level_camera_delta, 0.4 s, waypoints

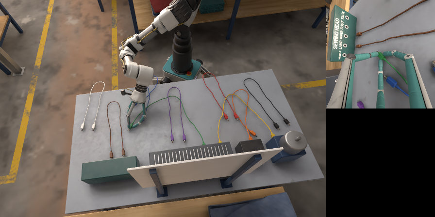R -233 1023 472, -33 71 -62, 34 71 62, 18, tips 0 -15 200, 14 8 199, -14 8 199. Base. Camera 1039, -5 87 49, 100 6 0

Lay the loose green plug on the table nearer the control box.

R500503498500501500482t500522492i475487489m525486489 B500500500
